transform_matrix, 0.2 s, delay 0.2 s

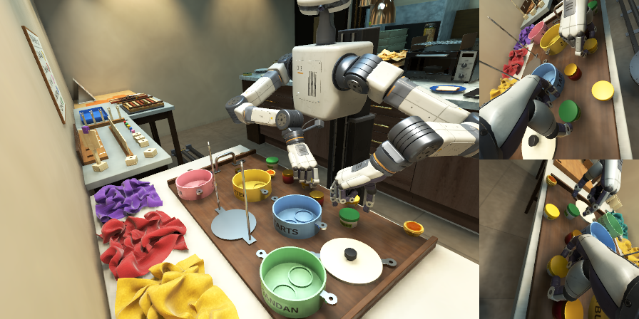R 324 268 26, 0 0 -100, 17 99 0, 24, tips 16 19 106, 16 74 108, 6 44 67, -10 41 60, -21 40 55. L 338 467 74, 0 0 -100, -64 76 0, 39, tips 15 -10 124, 15 -83 125, 6 -43 74, -10 -40 66, -21 -39 60. Base. Camera 768 867 488, -31 -85 -43, -92 38 -10
right matrix: -0.985 0.170 0.000 0.324 0.170 0.985 -0.001 0.268 0.000 -0.001 -1.000 0.026; gripper: 0.024; thumb: 0.016 0.019 0.106; index: 0.016 0.074 0.108; middle: 0.006 0.044 0.067; ring: -0.010 0.041 0.060; little: -0.021 0.040 0.055
left matrix: -0.764 -0.645 0.000 0.338 -0.645 0.764 0.003 0.467 -0.002 0.002 -1.000 0.074; gripper: 0.039; thumb: 0.015 -0.010 0.124; index: 0.015 -0.083 0.125; middle: 0.006 -0.043 0.074; ring: -0.010 -0.040 0.066; little: -0.021 -0.039 0.060
base: 0.000 0.000 0.000

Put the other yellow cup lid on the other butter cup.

right thumb: 0.016 0.018 0.106; middle: 0.006 0.044 0.068
left matrix: -0.764 -0.645 0.001 0.337 -0.645 0.764 0.003 0.467 -0.003 0.002 -1.000 0.056; index: 0.015 -0.084 0.125; ring: -0.010 -0.040 0.067; little: -0.022 -0.039 0.059
